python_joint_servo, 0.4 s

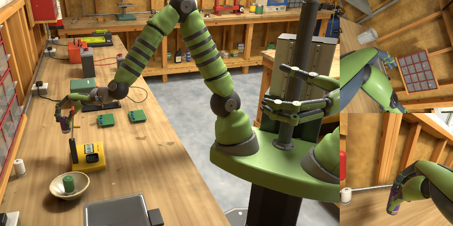R joints 45 3 1 124 42 -41 -18, 441 -734 137, 40 -40 -83, 4 -89 45, 32, tips 15 18 147, 24 65 144, 6 66 144. L joints -18 -6 -2 123 92 31 -15, 508 15 452, 2 -100 6, -96 0 27, 118, tips 15 27 141, 23 -110 144, 6 -110 144. Torso joints 422. Camera 1118 104 680, -78 -44 -45, -49 87 -1
right.servo_j([0.792, 0.054, 0.025, 2.172, 0.736, -0.715, -0.311])
right.gripper.move(0.032)
right.move_thumb(0.015, 0.018, 0.147)
right.move_index(0.024, 0.065, 0.144)
right.move_middle(0.006, 0.066, 0.144)
left.servo_j([-0.311, -0.100, -0.038, 2.149, 1.599, 0.546, -0.260])
left.gripper.move(0.118)
left.move_thumb(0.015, 0.027, 0.141)
left.move_index(0.023, -0.110, 0.144)
left.move_middle(0.006, -0.110, 0.144)
torso.move(0.422)

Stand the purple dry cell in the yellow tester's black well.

right.servo_j([0.596, 0.062, 0.168, 2.324, 1.127, -1.117, -0.377])
right.gripper.move(0.018)
right.move_thumb(0.016, 0.031, 0.147)
right.move_index(0.022, 0.055, 0.141)
right.move_middle(0.006, 0.060, 0.142)
